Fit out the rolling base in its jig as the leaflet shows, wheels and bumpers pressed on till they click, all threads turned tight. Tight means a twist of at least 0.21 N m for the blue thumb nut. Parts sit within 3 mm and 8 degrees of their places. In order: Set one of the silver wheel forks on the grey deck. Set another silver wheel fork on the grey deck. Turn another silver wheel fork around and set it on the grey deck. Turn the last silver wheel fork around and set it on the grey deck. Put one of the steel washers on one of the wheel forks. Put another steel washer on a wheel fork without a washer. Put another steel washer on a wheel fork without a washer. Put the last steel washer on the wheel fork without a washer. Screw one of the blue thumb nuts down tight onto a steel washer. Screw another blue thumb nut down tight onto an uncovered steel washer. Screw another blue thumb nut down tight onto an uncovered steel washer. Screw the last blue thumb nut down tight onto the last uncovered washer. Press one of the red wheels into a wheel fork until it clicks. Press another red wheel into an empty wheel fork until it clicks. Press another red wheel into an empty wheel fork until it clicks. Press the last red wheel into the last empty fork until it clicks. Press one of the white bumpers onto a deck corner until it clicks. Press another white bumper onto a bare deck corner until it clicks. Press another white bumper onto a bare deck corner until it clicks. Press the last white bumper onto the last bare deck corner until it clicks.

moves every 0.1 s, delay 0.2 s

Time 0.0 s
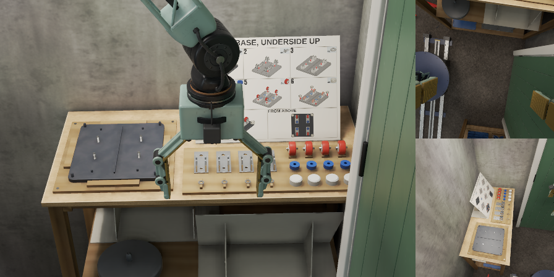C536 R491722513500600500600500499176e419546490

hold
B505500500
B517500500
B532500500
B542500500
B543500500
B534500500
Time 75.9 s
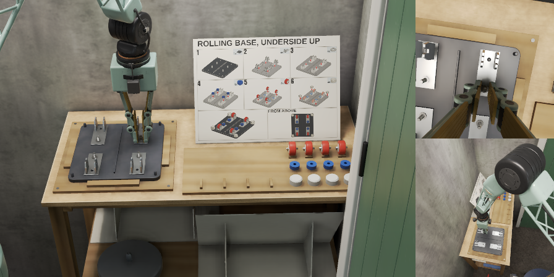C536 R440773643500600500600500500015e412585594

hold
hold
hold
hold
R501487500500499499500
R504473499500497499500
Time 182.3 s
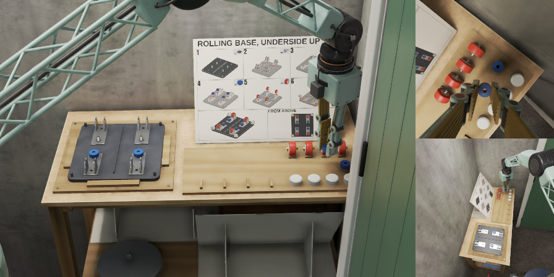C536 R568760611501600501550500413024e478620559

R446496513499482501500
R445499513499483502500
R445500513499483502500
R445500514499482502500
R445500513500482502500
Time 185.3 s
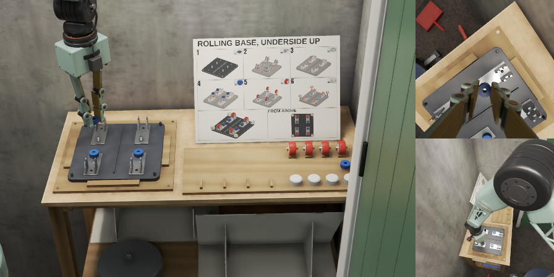C536 R407760646501600499571499571024e387572591

R501503500
hold
hold
R505505496
R510510492
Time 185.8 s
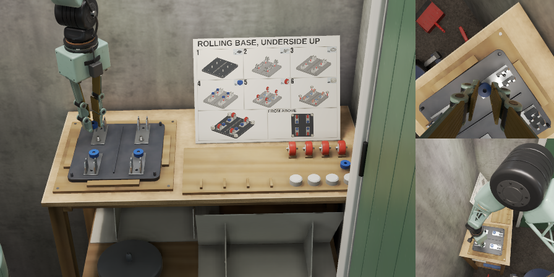C536 R407763646500600500570500571024e388574594

R509513493
R503510497
R500508500
R500506500
R500505500
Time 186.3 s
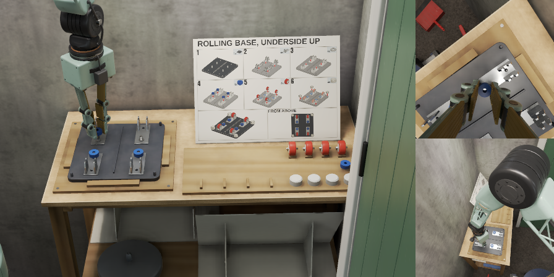C536 R410767644499600501570500571024e392577595

R500505500
R500505500
R500505500500503500500
R500503500500517500500
R500501500500532500500
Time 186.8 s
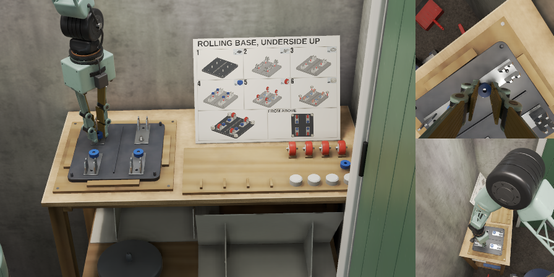C536 R410771644500600500570500571024e392579597

R500500500500540500500
R500500500500541500500
R500500500500541500500
R500500500500541500500
R500500500500542500500
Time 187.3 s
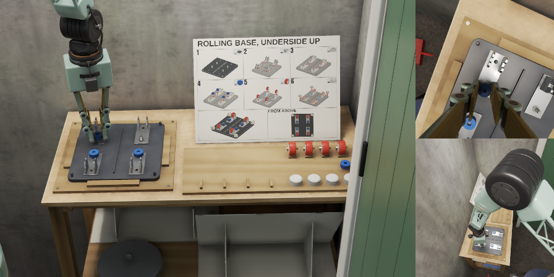C536 R410771644500600500598500518024e392579598

R500500500500542500500
R500500500500541500500
R500500500500540500500
R500500500500541500500
R500500500500541500500
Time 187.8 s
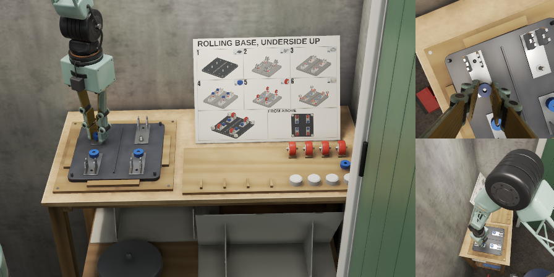C536 R410771644500600500588500452024e392579598

R500500500500542501500
R500500500500541500500
R500500500500541500500
R500500500500541501500
R500500500500542501500
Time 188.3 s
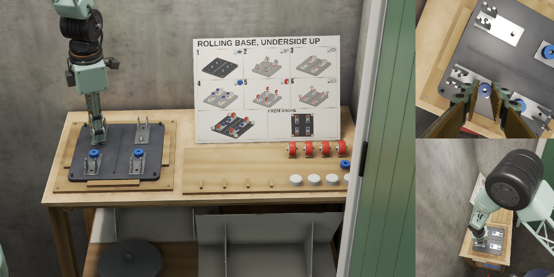C536 R410771644501600500524500403024e392579598

R500500500500542500500
R500500500500541500500
R500500500500541500500
R500500500500541500500
R500500500500541500500
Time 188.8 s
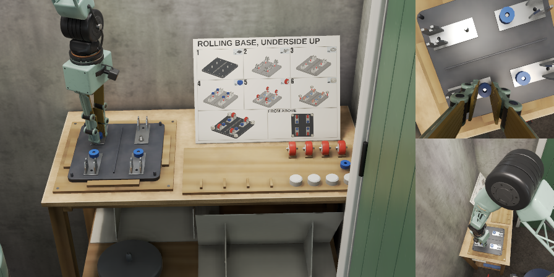C536 R410771644500600500450500413024e392579598

R500500500500541500500
R500500500500541500500
R500500500500542500500
R500500500500542500500
R500500500500539500500
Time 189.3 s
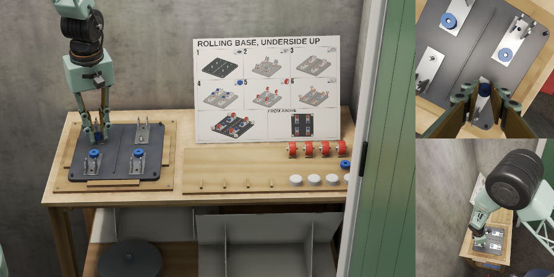C536 R410771644500600500404500471024e392579598

R500500501500524500500
hold
R500500501500501500500
hold
hold
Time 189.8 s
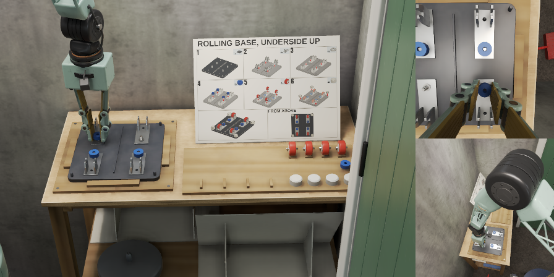C536 R410771644500600500401500516024e392579598

R500500500500500500510
hold
hold
hold
R500500500500497500500
R500500500500484500500
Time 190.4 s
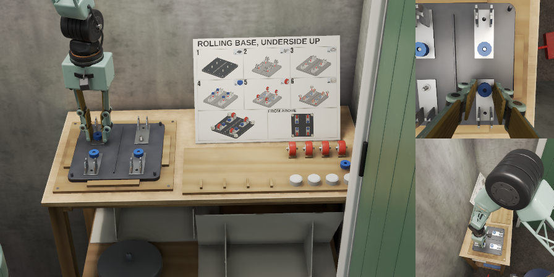C536 R410771644500600500401500516034e392579598

R500500500500468500500
R500500500500460500500
R500500500500459500500
R500500500500459500500
R500500500500459500500
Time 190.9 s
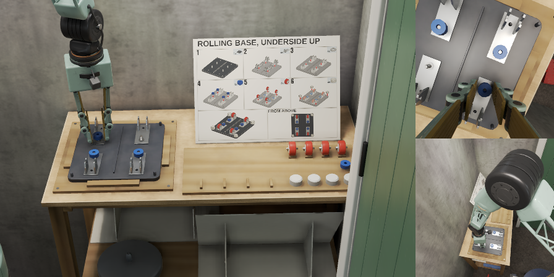C536 R410771644500600500404500471034e392579598

R500500500500459500500
R500500500500459500500
R500500500500459500500
R500500500500459500500
R500500500500458500500
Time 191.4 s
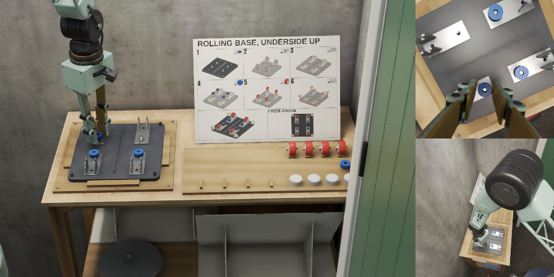C536 R410771644500600500444500417034e392579598

R500500500500458500500
R500500500500459500500
R500500500500460500500
R500500500500459500500
R500500500500459500500
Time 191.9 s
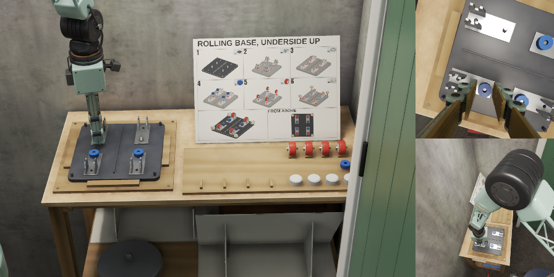C536 R410771644500600500524500403034e392579598

R500500500500459500500
R500500500500459500500
R500500500500459500500
R500500500500459500500
R500500500500459500500
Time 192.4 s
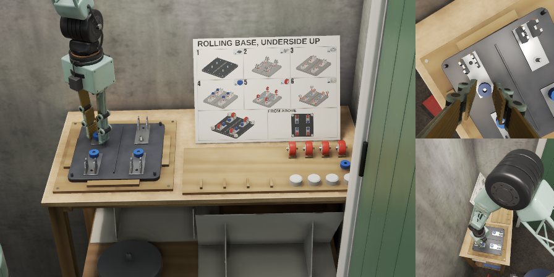C536 R410771644500600500584500446034e392579598

R500500500500459500500
R500500500500459500500
R500500500500459500500
R500500500500459500500
R500500500500459500500
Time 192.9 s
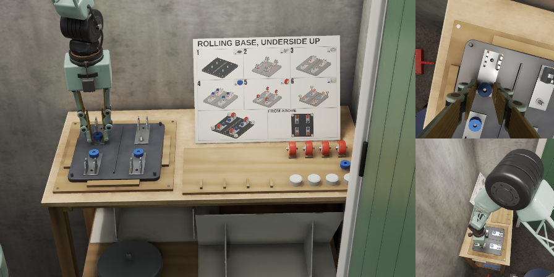C536 R410771644500600500598500518034e392579598

R500500500500459500500
R500500500500459500500
R500500500500459500500
R500500500500459500500
R500500500500459500500
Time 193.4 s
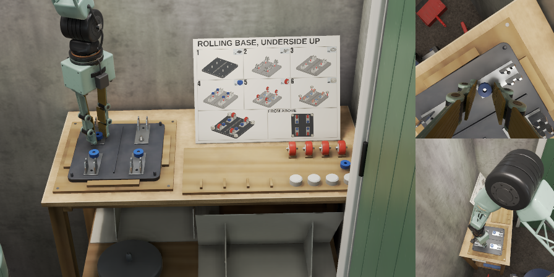C536 R410771644500600500565500576034e392579598

R500500500500459500500
R500500500500459500500
R500500500500459500500
R500500500500459500500
R500500500500460500500
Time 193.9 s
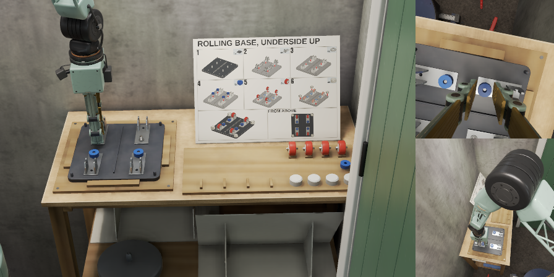C536 R410771644500600500488500599034e392579598

R500500500500470500500
R500500500500486500500
hold
R500500500500500500480
hold
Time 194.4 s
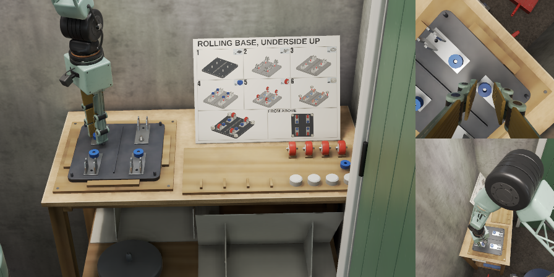C536 R410771644500600500441500581034e392579598

hold
hold
hold
hold
hold
R500500500500511500500
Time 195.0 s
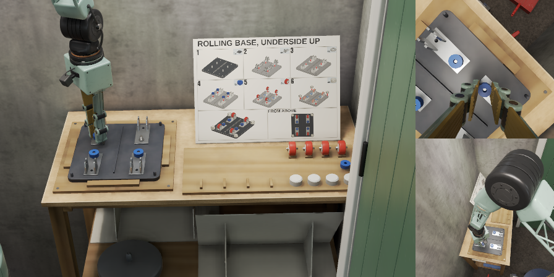C536 R410771644500600500441500581024e392579598

R500500500500527500500
R500500500500538500500
R500500500500541500500
R500500500500541500500
R500500500500541500500
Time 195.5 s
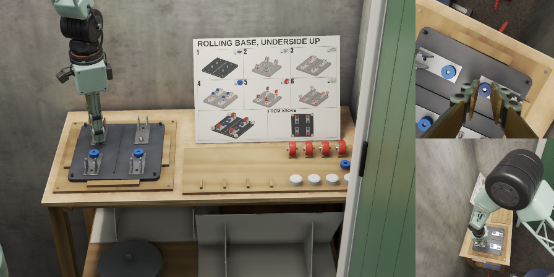C536 R410771644500600500478500598024e392579598

R500500500500541500500
R500500500500541500500
R500500500500541500500
R500500500500541500500
R500500500500541500500
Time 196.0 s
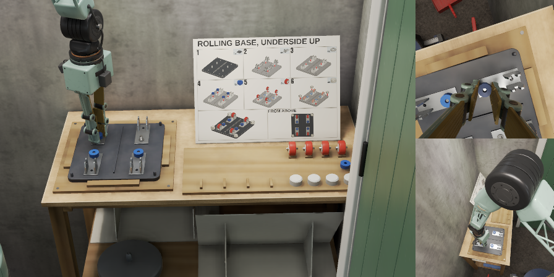C536 R410771644500600500551500586024e392579598

R500500500500541500500
R500500500500541500500
R500500500500541500500
R500500500500541500500
R500500500500542500500
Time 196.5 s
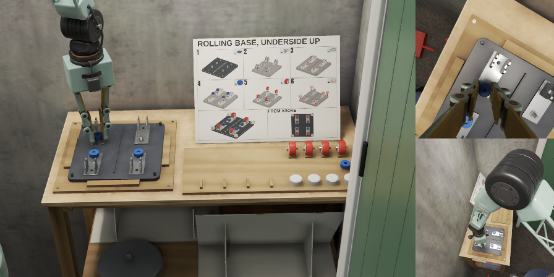C536 R410771644500600500596500528024e392579598

R500500500500541500500
R500500500500541500500
R500500500500541500500
R500500500500541500500
R500500500500541500500
